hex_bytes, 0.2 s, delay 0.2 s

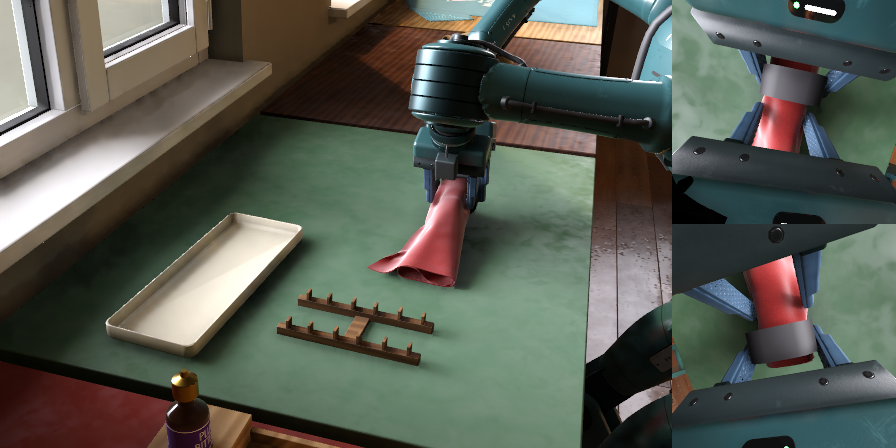R 217 559 1199, -1 94 -35, -94 11 33, 70. L 198 546 1155, 11 95 31, 94 0 -34, 55. Base. Camera 1380, 1 46 89, 100 -2 0

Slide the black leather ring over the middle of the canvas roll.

8008008008008008006A578180479D80086C7FF72C800800800
